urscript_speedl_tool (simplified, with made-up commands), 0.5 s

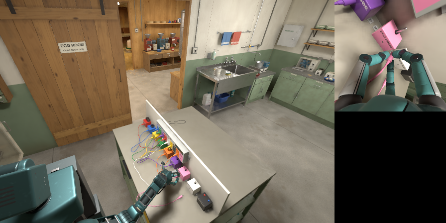R 99 999 650, 72 57 40, 67 -41 -62, 9, tips 0 -11 152, 13 7 151, -11 6 151. Base. Camera 1943, 2 56 83, 100 -3 0

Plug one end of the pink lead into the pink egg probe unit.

speedl(in_tool([-0.043, -0.072, 0.043, -0.24, 0.40, 0.00]), a=5)
rq_move(225)
set_thumb([0.000, 0.026, -0.020])
set_index([-0.032, -0.019, -0.029])
set_middle([0.031, -0.020, -0.033])
set_base([0.000, 0.000, 0.000])
